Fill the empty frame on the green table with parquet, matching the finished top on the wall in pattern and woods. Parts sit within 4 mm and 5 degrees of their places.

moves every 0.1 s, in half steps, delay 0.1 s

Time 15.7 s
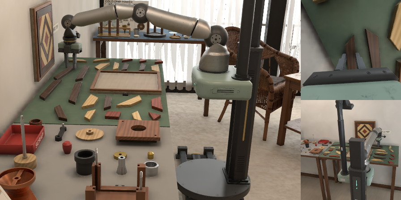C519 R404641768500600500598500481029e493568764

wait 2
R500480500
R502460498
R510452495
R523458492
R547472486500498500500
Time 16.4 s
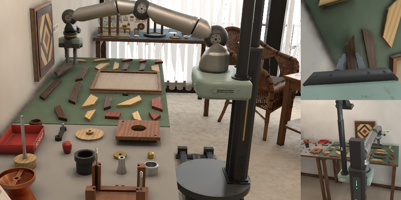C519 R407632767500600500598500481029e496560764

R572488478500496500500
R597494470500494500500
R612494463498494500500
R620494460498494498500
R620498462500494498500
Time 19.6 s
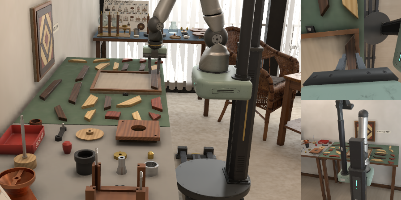C519 R511636732500600503600500501029e556501750

R502512498496500500500
R500510498496500500500
R500508498
R502504498500500500510
R502502498500500500506
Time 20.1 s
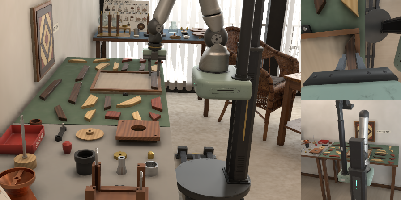C519 R511638732500600500600500500037e554502751

hold
hold
hold
hold
hold
R500486500
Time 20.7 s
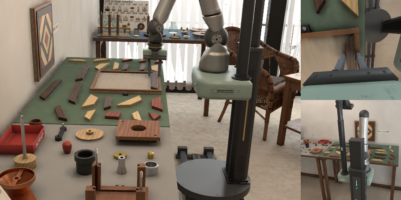C519 R511638732500600500600500501035e554502751

R498472500500500500505
R490468503
R477470508
R452480516
R432494524
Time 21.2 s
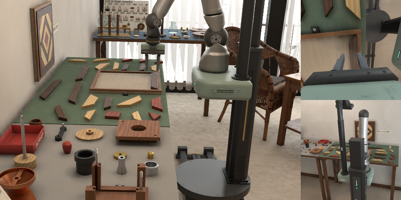C519 R505630734500600500600500501040e558501752

R409500530
R395496535
R386496538
R386500538
R388502539
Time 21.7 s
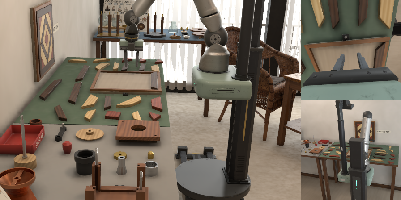C519 R474630745501600500600499501040e540508758

R388502539
R388504537
R388508537
R388510537
R388510537
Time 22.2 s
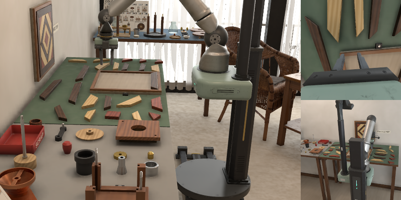C519 R446632754501600500600499501040e520523764

R397512533
R411512530
R434510522
R455508514
R473504508
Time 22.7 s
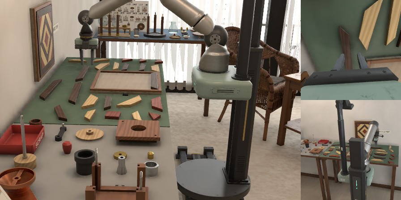C519 R423634762501600500600499501040e507539767

R486502503
hold
hold
hold
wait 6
R500512498
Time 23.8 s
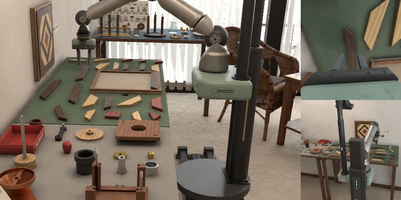C519 R422635762500600500600500501040e506541767

R502524498
R502528498
R500522500
R500516500
R500508500
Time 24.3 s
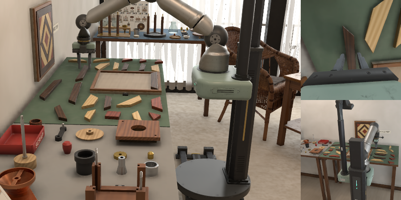C519 R423640762500600500600500501040e504543767

R500502500
R500500500500500500460
R500500500
hold
hold
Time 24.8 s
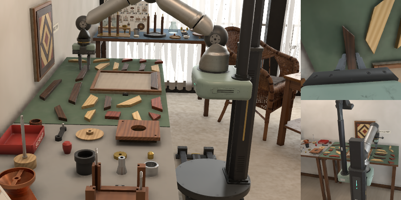C519 R423641762500600500600500501029e504543767

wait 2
R500480500
R500462500
R505454494
R512458483
R525474466
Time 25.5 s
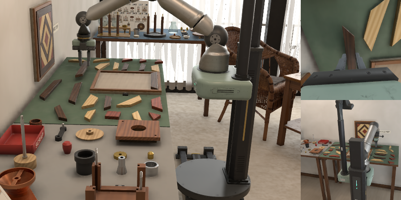C519 R423633761500600500600500500029e507538766

R536490451
R546496438
R554494428
R557498423
R557504423
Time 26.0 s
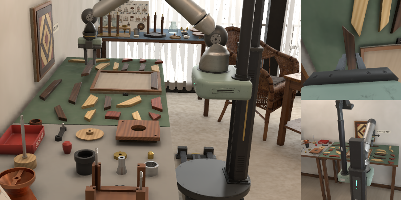C519 R435630745500600500600500500029e515528758

R552508430
R545510440500498500500
R534510453
R523506468
R514504481
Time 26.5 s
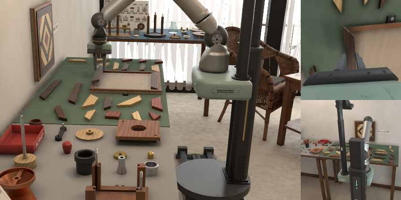C519 R447633728500600500600500501029e519523752

R507502491
hold
R500500500
hold
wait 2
R500502500502500500500
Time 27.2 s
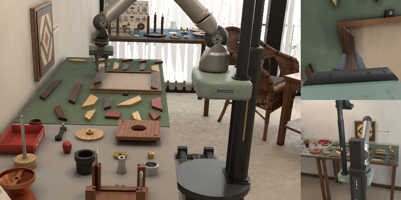C519 R449633726500600500600500501029e519523751

R502506500504500500500
R502508500508500501500
R500506496
R499504492
R499506494498500500500
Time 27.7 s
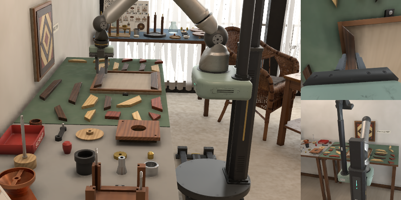C519 R449635725500600504600500501029e518524749

R498510498496500500500
R498510500494500499500
R500510500494500499500
R500508500496500500500
R500506502
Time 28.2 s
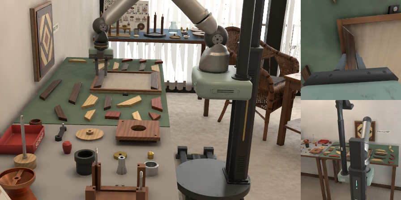C519 R449638725500600500600500501029e517525750

R498502500500500500510
R498502500500500500506
hold
hold
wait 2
R502480500
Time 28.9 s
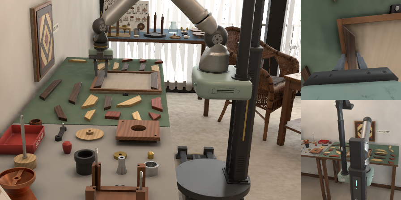C519 R448638725500600500600500501035e517526751

R502460500
R500452500
R500458500
R500474500
R500492500
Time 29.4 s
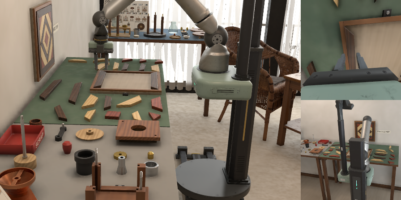C519 R449628725500600500600500501035e521521751

R498500500
hold
B500501500
B500507500
B500518500
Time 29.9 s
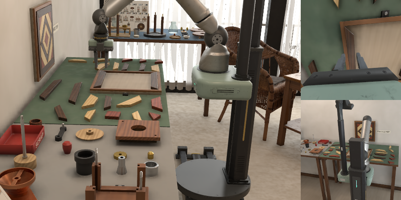C519 R448628723500600500600500501035e521521750

R500500498 B500530500
B500541500
B500550500
B500557499
B500561499
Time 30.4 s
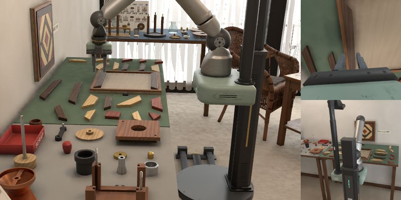C519 R449628701500600500600500501035e521521727

B500562500
B500562500
B500559500
B500554499
B500546499
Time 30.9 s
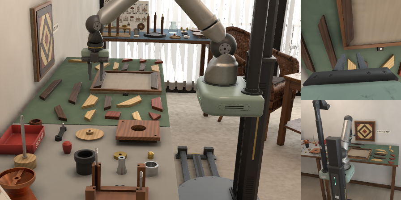C519 R449628665500600500600500501035e521521693

B500536500
B500525500
B500513500
hold
hold
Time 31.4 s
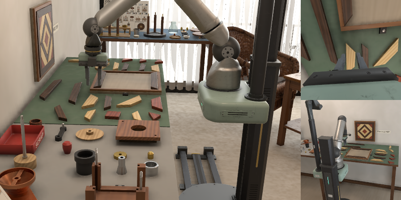C519 R449628656500600500600500501035e522521681

R491500509500500500505 B500500500
R482500521
R469500537500498500500
R457502553500496500500
R446504568500496500500
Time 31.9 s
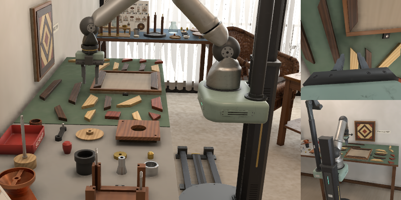C519 R442628663500600500600500503040e518525685

R441508575500496500500
R442518571500496500500
R448526562
R460526547500498500500
R473520532
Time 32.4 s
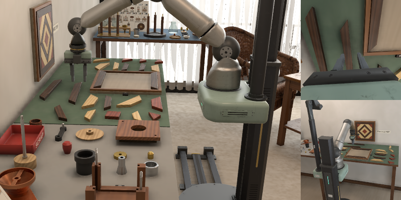C519 R427633682501600500600499506040e509536692

R484514519
R493508509
hold
hold
hold
R500500500
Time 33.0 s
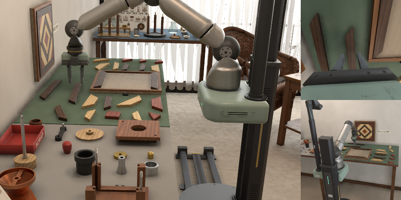C519 R426635684500600500600499506040e507538693

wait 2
R500512500500498500500
R500524500
R500526500
R502522498
R502516498
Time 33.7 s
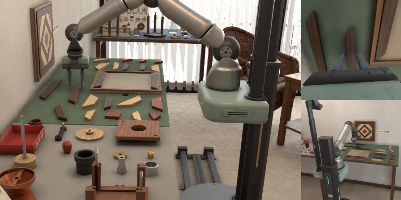C519 R426640684501600500600499507040e506541694

R500508500
hold
R500500500500500502460
R500500500
R500500500500500500500
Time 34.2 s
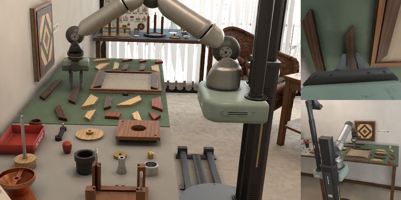C519 R426641684500600500600500507029e506541694

hold
hold
hold
R500482500
R502462500
R510454501500506500500
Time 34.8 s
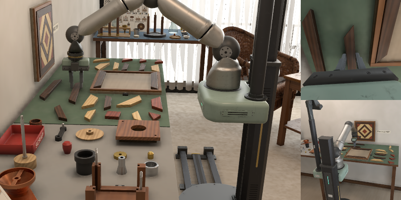C519 R426638684500600500600500507029e507539694

R520458500500514500500
R540474499500526500500
R560490499500540500500
R580496499500554498500
R595494498498564498500
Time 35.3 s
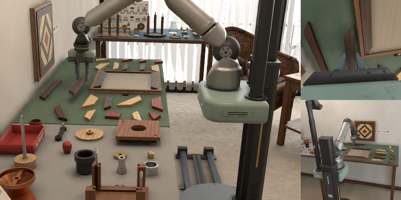C519 R437631684500600501598500481029e517526691

R598494500500568500500
R600498501500570498500
R598500498500570498500
R598502498500570500500
R600504499498570500500
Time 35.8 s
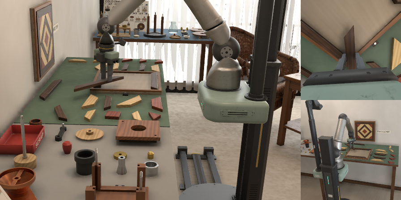C519 R465630683500600500565500424029e535511685

R598506498498568498500
R588508500500562498500
R578508499500552498500
R560506499500540500500
R540506499500528500500
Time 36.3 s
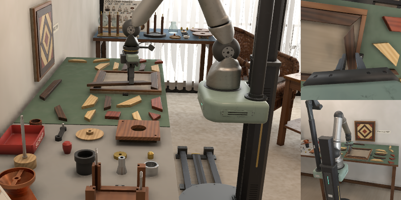C519 R490633683500600500509500400029e548504682

R522504500500516498500
R512502501
R504500500500502500500
hold
hold
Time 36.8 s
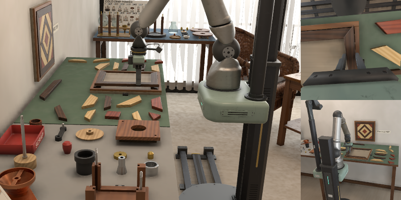C519 R494633683501600500502500400029e550504682

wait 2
R500502500500500498500
R500506500501500494500
R498508500501500494500
R496506498500500496500
R492504497
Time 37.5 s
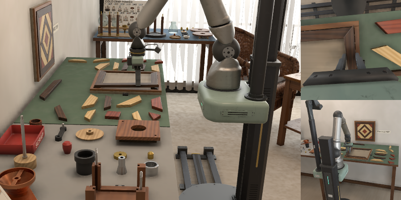C519 R493635683505600500501500400029e547505681

R494506497500500502500
R498510498500500504500
R498510498499500506500
R498512500499500506500
R498510500
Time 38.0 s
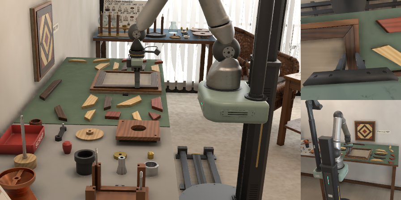C519 R493637682501600500501500400029e546506681

hold
R498502498500500500510
R498502498500500500506
hold
hold
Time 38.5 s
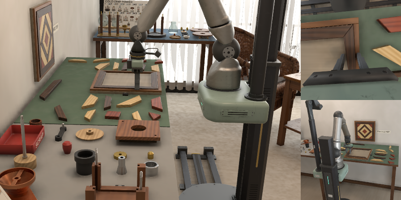C519 R492638682500600500501500400035e545506681

hold
hold
R502486500499500508500
R500472500499500514472
R490468499499504516500
R474472496499512516500
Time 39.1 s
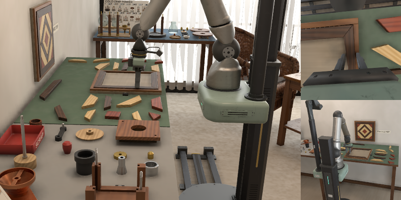C519 R492634682493600499501500400006e552503681

R451482492499522516500
R425492487495534516500
R401498485490546517500
R387498484488556517500
R381498482485558517500
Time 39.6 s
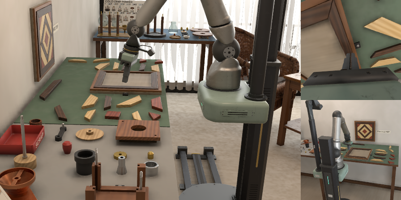C519 R473630679478597499470493405003e544506678

R379500482483558517500
R379500482483558517500
R379502480481556516500
R381504482478554518500
R379506482476554518500
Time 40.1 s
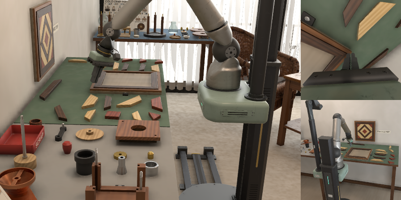C519 R439631674463593499428471438003e527518670

R379508482475556516500
R381510482473554514500
R391510483475548508500
R405510486478540504500
R427508488484532503500
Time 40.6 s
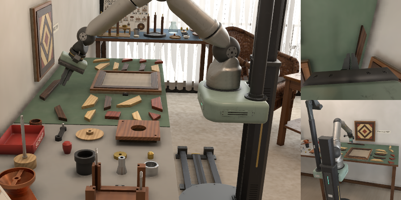C519 R408633669454589499412454487003e511536662

R450508494488522501500
R472504496494512501500
R486502501498506500500
hold
hold
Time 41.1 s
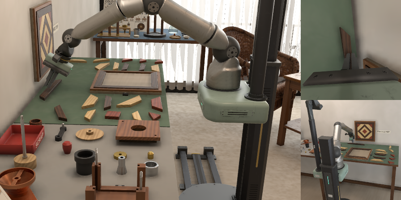C519 R398635668453588500412453504003e506544660

hold
hold
hold
R499506532
R501512562
R500514564
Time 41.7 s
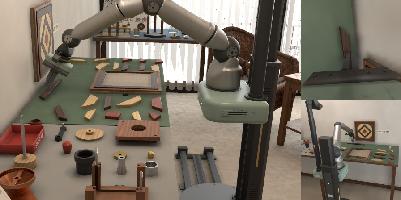C519 R398635673453588500412453504003e505544664

R500512542498500500500
R500514522
R503516508
R510510499
R520506500
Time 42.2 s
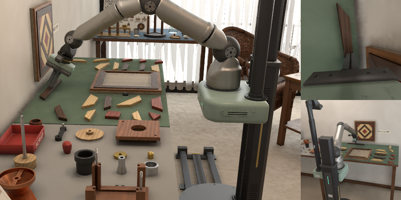C519 R398639681453588499412453505003e505543668

R534506499500500500500
R548506498
R552506497
R551506496
R540506497
